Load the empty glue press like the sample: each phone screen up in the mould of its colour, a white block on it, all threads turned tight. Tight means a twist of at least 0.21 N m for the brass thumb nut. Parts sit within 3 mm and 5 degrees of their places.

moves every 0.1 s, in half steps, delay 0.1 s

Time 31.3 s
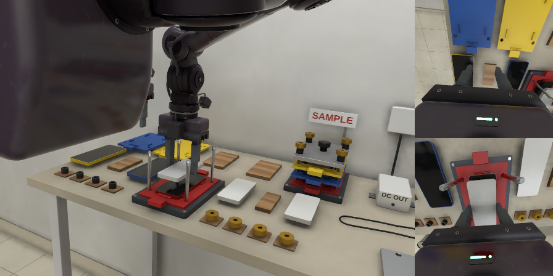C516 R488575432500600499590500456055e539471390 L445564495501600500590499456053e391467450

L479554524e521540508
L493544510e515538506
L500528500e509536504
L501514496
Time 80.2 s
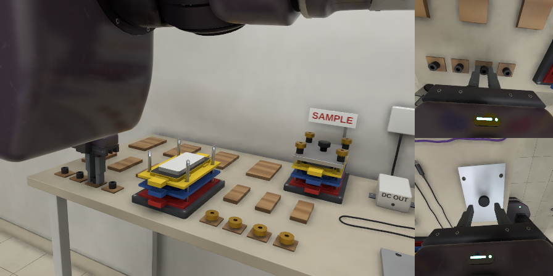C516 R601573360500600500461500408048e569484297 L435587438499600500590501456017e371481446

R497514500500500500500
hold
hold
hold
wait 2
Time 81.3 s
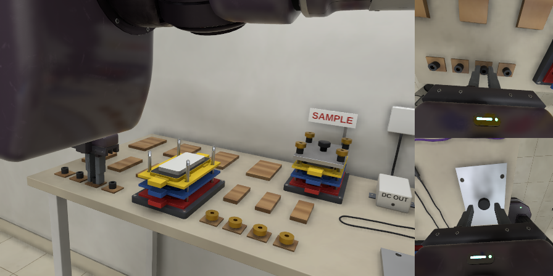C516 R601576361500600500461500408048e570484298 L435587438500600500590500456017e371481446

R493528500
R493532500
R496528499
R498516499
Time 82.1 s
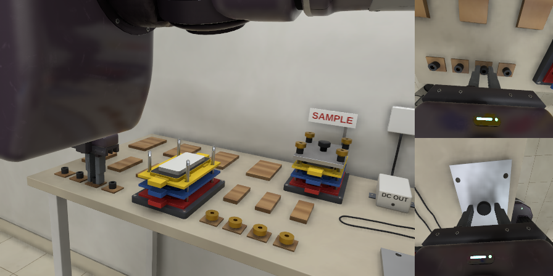C516 R600583361500600500461500408048e571484300 L435587438500600500590501456017e371481446

R498498499500502500460
R498498499500500500460
R498498499500500500468
hold
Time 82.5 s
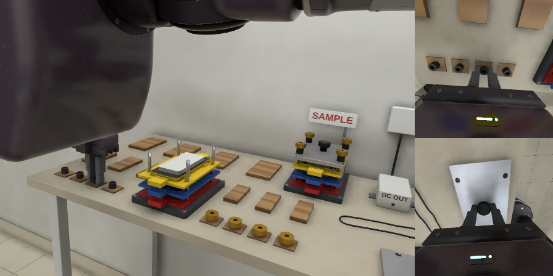C516 R600583361500600500461500408031e571484300 L435587438500600500590500456017e371481446

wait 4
R496480499
R490460503500496500500
R472448521501488498500
R448446536501480498500
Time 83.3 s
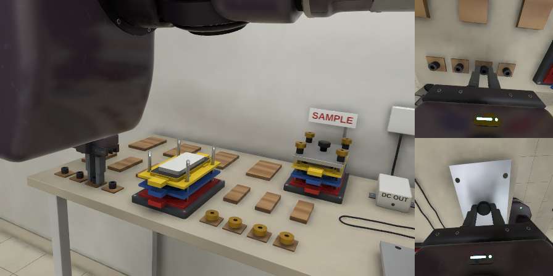C516 R599579362500600500463500407031e570484299 L435587438499600500590501456017e371481446

R431452549500472500500
R423460557500466500500
R419464559500464500500
R417464558500464500500
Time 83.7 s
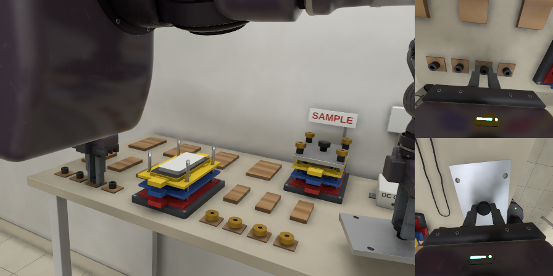C516 R584570373501600500485500401031e571482302 L435587438499600500590501456017e371481446

R417464558502464501500
R417466558502466501500
R417466558500466500500e508464576
R417466558500464500500e503458582
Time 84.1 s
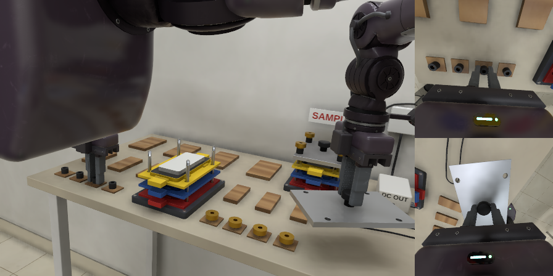C516 R565563386500600500512500401031e574477314 L435587438499600500590501456017e371481446

R417464558500464500500
R417464558500466500500e493464587
R418466556502466501500e483452587
R418468556502464501500e473444587
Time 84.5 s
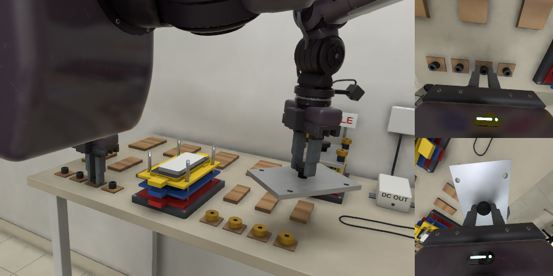C516 R547556400500600500539500408031e574469332 L435587438500600500590500456017e371481446

R416474552500464500500e469456589
R415478551501464498500e465472587
R413482550503464500500e461478583
R411488546500466500500e456484582
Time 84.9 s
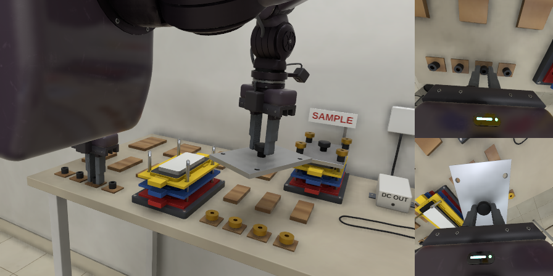C516 R528551412501600500563500423031e567459351 L435587438500600500590500456017e371481446

R412492544500466500500e452490581
R412496541502464501500e445492577
R417498538502466501500e447496568
R426498532500472500500e449498559
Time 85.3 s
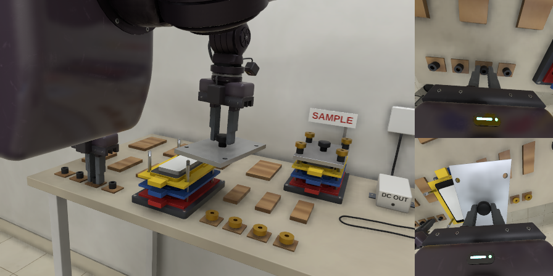C516 R508551422500600500582500443031e556456369 L435587438500600500590500456017e371481446

R445498524500480500500e458498543
R465498514502486501500e471498526
R485496504502492501500
R498494499
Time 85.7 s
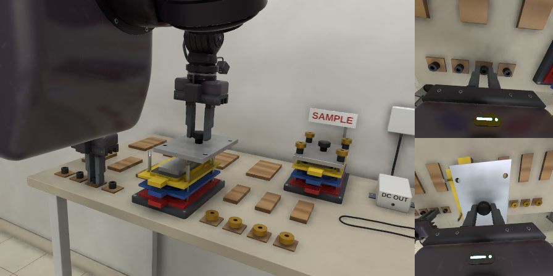C516 R497552428500600500590500455031e547456378 L435587438500600500590500456017e371481446

hold
hold
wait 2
R504496495
hold
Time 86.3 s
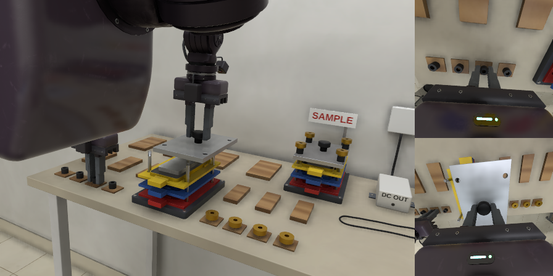C516 R497552428500600500590500456031e547455379 L435587438500600500590500456017e371481446

hold
hold
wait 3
R489498502
R477498508
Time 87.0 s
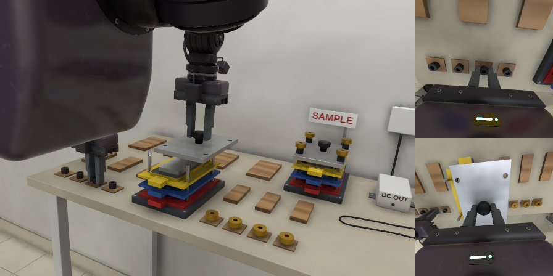C516 R498552427500600500590500456031e547456378 L435587438500600500590500456017e371481446

R469500512
R466500515
R472498511
R480498507503500500500
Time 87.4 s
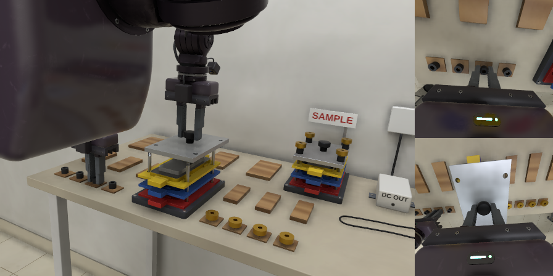C516 R491553431500600500590500456031e542457383 L435587438500600500590500456017e371481446

R490502500
R498506496
R501508496
R501506498
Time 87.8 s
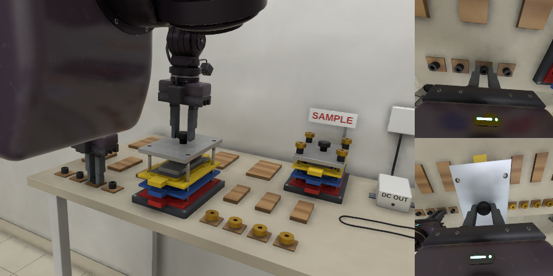C516 R488554432500600501590500456031e540458385 L435587438500600500590500456017e371481446

R501502498
R500498497500500500500
hold
hold
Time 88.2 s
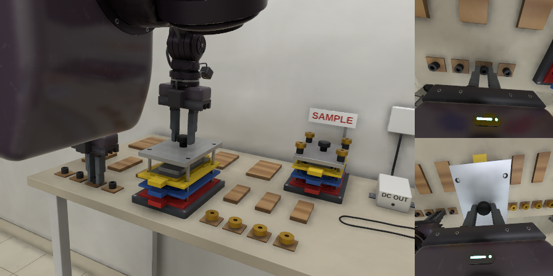C516 R488556432500600501590500456031e540459386 L435587438500600500590500456017e371481446

R502510497
R502524497
R501526496
R500520497500500500510
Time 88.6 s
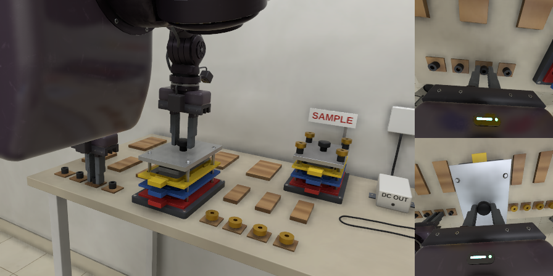C516 R489559432500600501590500456031e540461386 L435587438500600500590500456017e371481446

R500510497
hold
hold
hold
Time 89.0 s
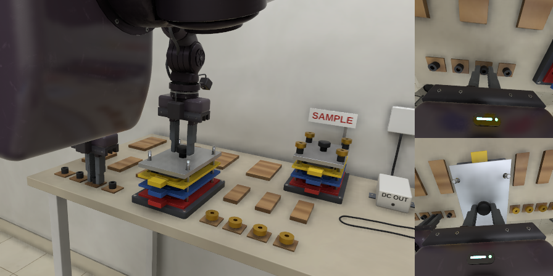C516 R488562432500600500590500456036e539462387 L435587438500600500590500456017e371481446

hold
hold
hold
R502480494500498500500 L501480498
R507462488500490500505 L504462498
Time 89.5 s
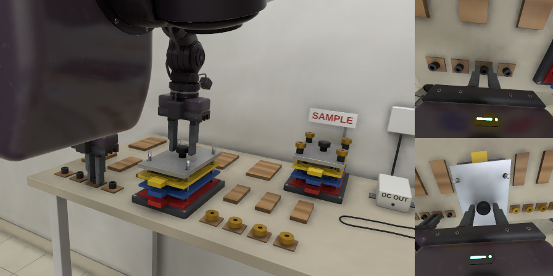C516 R488562432500600500590500456041e540462387 L435587438500600500590500456017e371481446

R518460469500468500500 L517446500
R531470448500444500500e531464461 L534438505
R545488433500428500500e539468451 L559438511
R549506424500416500500e544478448 L580444517
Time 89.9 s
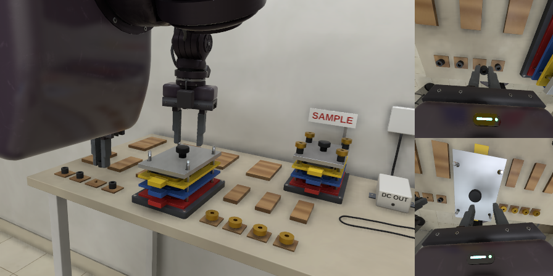C516 R493554424501600501599500486046e544456381 L440575439500600500590500456017e372476446

R550524423500412500500e543490449 L588454519
R548538426498416499500 L592460521e586464512
R538558436497430500500 L592462521e589458504
R527572450499446502500 L589460521501500498500e583470499
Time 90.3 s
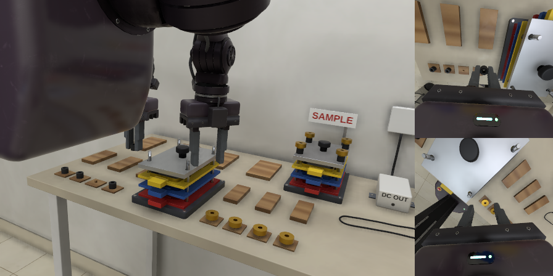C516 R504561408500600500588499548046e554453370 L460565444500600500590500456017e389469450

R516570469500468500500 L583464519e575482496
R507558488500486500500e509548514 L570470517e569486491
R501544496e514554508 L550478513
R500530497e512548504 L534484508e536488492
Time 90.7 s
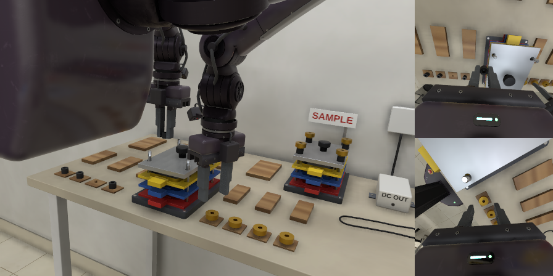C516 R508576402500600500575500566046e557461370 L477558448500600500590500456017e406464449

R498514499501500498500e506528502 L516490502e522490494
hold
hold
hold
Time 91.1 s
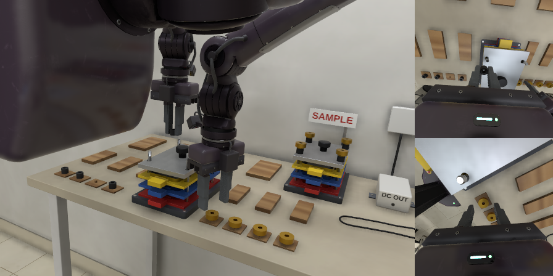C516 R508579402500600500575500566046e559467370 L481556449500600500590500456017e411462448

hold
hold
L497500500
R497500500 L496500499
hold
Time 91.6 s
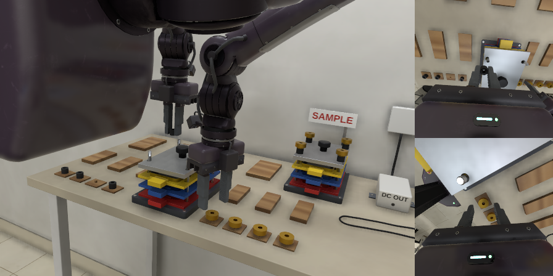C516 R508579402500600500575500566046e559467370 L481556449500600500590500456017e411462448

hold
hold
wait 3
R500508497 L506502505
R498520496 L516506509
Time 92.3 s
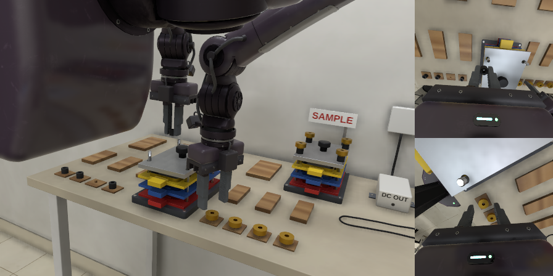C516 R507580402500600500575500566046e559467371 L481556449500600500590500456017e410462448

R498526499 L517506508
R500526500e505530504 L515506506
R500522497e508530499 L508508503
R498516496e502526501 L501510498
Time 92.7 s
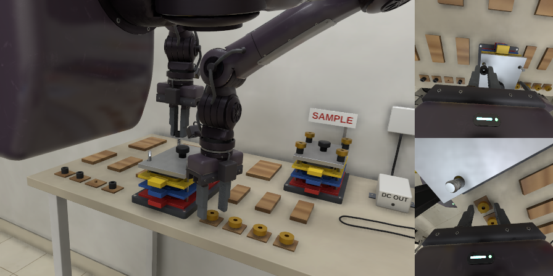C516 R507585402500600500575500566046e559472372 L484558452500600500590500456017e414463448

R497508498e503514500 L498514499
Re499506502 L498518499
L498522499
L497522498
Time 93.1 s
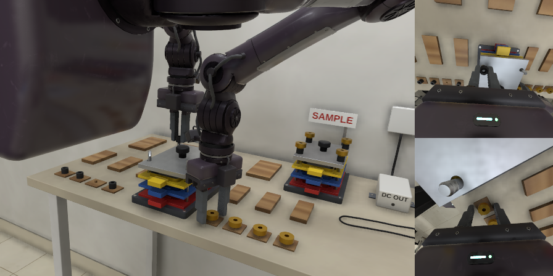C516 R507587402500600500575500566046e560475372 L484562452500600500590500456017e415464448

L498512499
hold
R498500499
R498500499500500500460
R498498499500500500460
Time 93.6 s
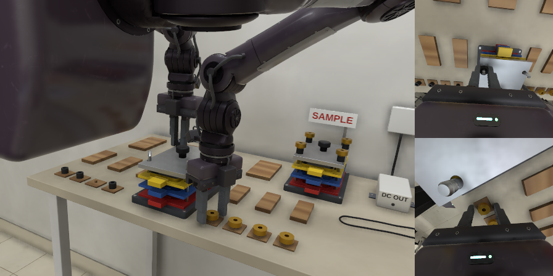C516 R507587402500600500575500566046e560475372 L484565452500600500590500456017e416466448

R498498499500500500460
hold
hold
R498500499500500500465
hold
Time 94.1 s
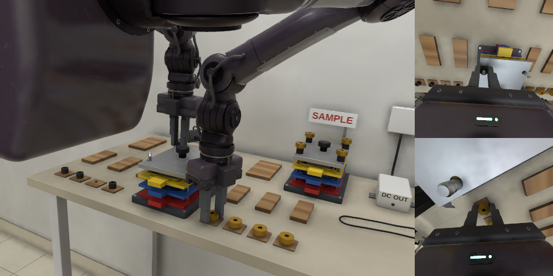C516 R507587402500600500575500566026e560475372 L484565452500600500590500456017e416466448

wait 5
L498498499500502500513
L498498499500504500500
hold
hold
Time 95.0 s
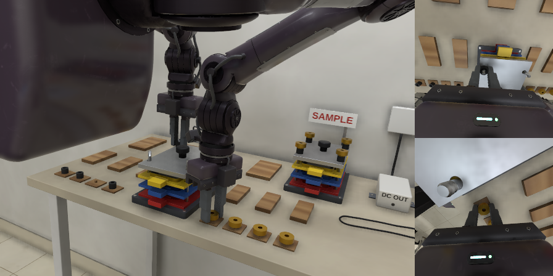C516 R507587402500600500575500566025e560475372 L484565452500600500589500455017e416466448

L498500499500502500500
L497496498
L495480496
R498496499 L490464493500500500506
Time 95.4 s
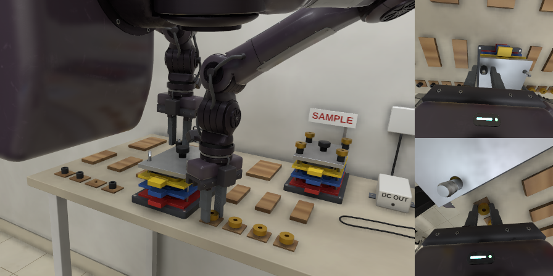C516 R507587402500600500575500566025e560475372 L484564452500600500589500454030e416466448

R498480499 L468466483
R498462499 L444478471500498500500
R496442505 L427498461
R489426514 L413516455e431506506
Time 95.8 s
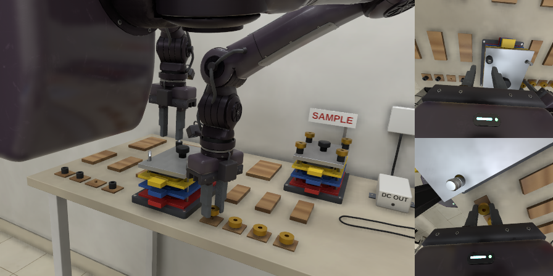C516 R508583402500600500575500566025e560473371 L478558448500600500589500454036e408463449

R482420534 L410528453500498500500e433510503
R476422552 L413534455e434516501
R471432566 L419542457e443522500
R465444577 L429550462499498502500
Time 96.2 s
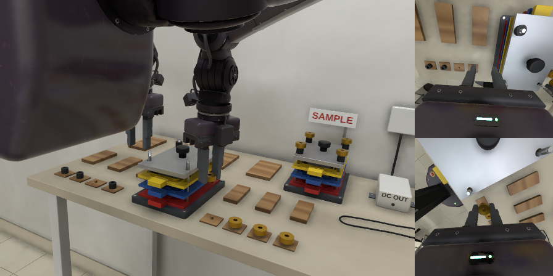C516 R504566410500600500575500566025e557463371 L459564438500600501589500455036e392465449

R462454581 L450552473
R462460584 L472550484
R463466587 L489540492
R464472585 L497528498
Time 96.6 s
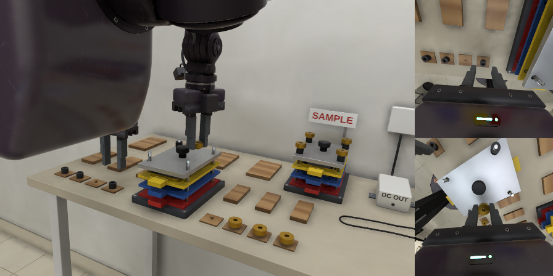C516 R496555428500600500575500566025e546459381 L447575432500600500590500456036e385471450

R465486577 L500514497
R469502564
R483518540
R494524515
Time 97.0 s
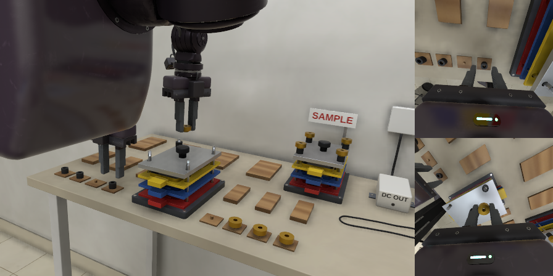C516 R488553446500600499575500566025e532459391 L447579432500600500590500456036e385473450

R500516503
hold
hold
R500498497
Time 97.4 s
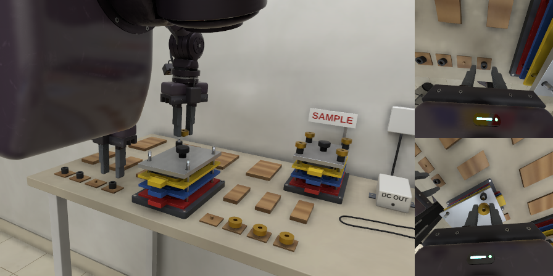C516 R487556448500600500575500566025e530462392 L447579432500600500590500456036e386473450

hold
hold
L502498497
R504498495 L504498495
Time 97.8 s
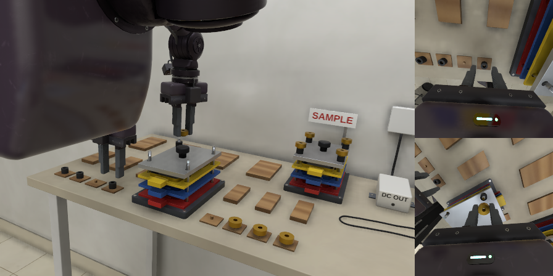C516 R487556449500600500575500566025e530462392 L447579432500600500590500456036e385473450

hold
R501498496
hold
hold
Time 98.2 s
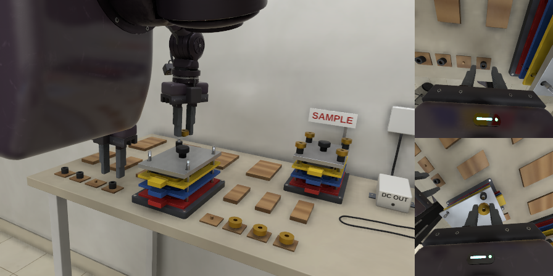C516 R487556448500600500575500566025e530462392 L447579432500600500590500456036e386473450

hold
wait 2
R495502504 L500510497
R489504512 L500520497
R488506513 L498524499
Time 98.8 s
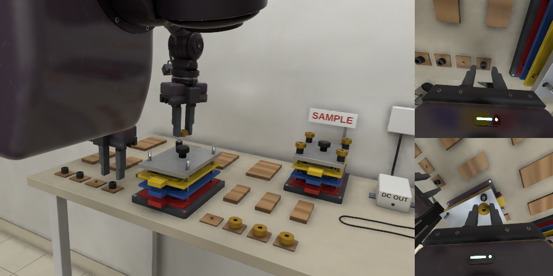C516 R486557449500600500575500566025e529462393 L447581432500600500590500456036e386474450

R489506512 L500524500
R494506505 L501522496
R500508497 L501518496
R502510494
